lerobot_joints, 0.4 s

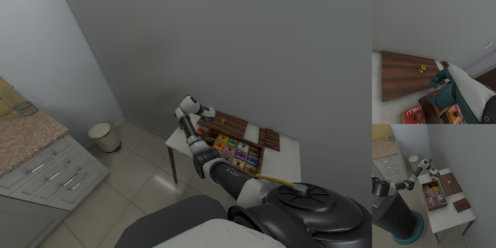R joints 38 0 58 -49 -97 88, 544 -364 122, -2 -19 -98, -6 -98 19, 22, tips 14 28 124, 24 65 126, 6 65 125, -10 40 66, -21 39 60. Torso joints 447. Base. Camera 68 -32 699, 63 -23 -74, -35 -94 0
{"j1.pos": 37.9, "j2.pos": -0.2, "j3.pos": 58.4, "j4.pos": -48.5, "j5.pos": -97.0, "j6.pos": 87.6, "grip.pos": 23, "thumb_x.pos": 14.4, "thumb_y.pos": 28.5, "thumb_z.pos": 124.4, "index_x.pos": 23.7, "index_y.pos": 65.1, "index_z.pos": 125.6, "middle_x.pos": 6.2, "middle_y.pos": 65.1, "middle_z.pos": 125.2, "ring_x.pos": -9.8, "ring_y.pos": 40.2, "ring_z.pos": 65.9, "little_x.pos": -21.5, "little_y.pos": 38.8, "little_z.pos": 59.6, "t1.pos": 446.9, "forward.pos": 0.0, "left.pos": 0.0, "turn_left.pos": 0.0}

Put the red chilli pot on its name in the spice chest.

{"j1.pos": 35.0, "j2.pos": -6.1, "j3.pos": 55.9, "j4.pos": -55.1, "j5.pos": -95.3, "j6.pos": 93.2, "grip.pos": 23, "thumb_x.pos": 14.5, "thumb_y.pos": 28.6, "thumb_z.pos": 124.4, "index_x.pos": 23.7, "index_y.pos": 64.9, "index_z.pos": 125.6, "middle_x.pos": 6.2, "middle_y.pos": 64.9, "middle_z.pos": 125.2, "ring_x.pos": -9.8, "ring_y.pos": 40.1, "ring_z.pos": 65.4, "little_x.pos": -21.3, "little_y.pos": 38.8, "little_z.pos": 59.7, "t1.pos": 446.9, "forward.pos": 0.0, "left.pos": 0.0, "turn_left.pos": 0.0}
